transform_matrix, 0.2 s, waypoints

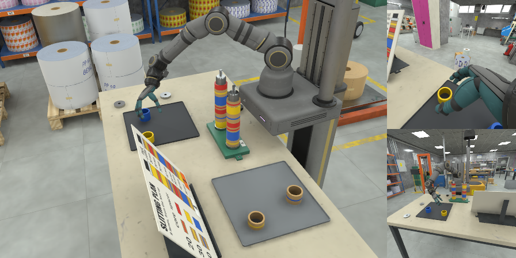R 561 -110 894, -9 63 -77, 99 13 -1, 64, tips 12 1 104, 18 77 106, 3 78 105. Base. Camera 763 1042 1646, -25 -77 -59, -94 35 -5
matrix: -0.097 0.991 -0.094 0.561 0.762 0.135 0.634 -0.110 0.640 -0.010 -0.768 0.894; gripper: 0.064; thumb: 0.012 0.001 0.104; index: 0.018 0.077 0.106; middle: 0.003 0.078 0.105
base: 0.000 0.000 0.000

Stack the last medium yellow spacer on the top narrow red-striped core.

matrix: -0.043 0.998 -0.037 0.595 0.768 0.057 0.637 -0.109 0.638 -0.002 -0.770 0.863; gripper: 0.065; thumb: 0.012 0.001 0.105; index: 0.018 0.078 0.106
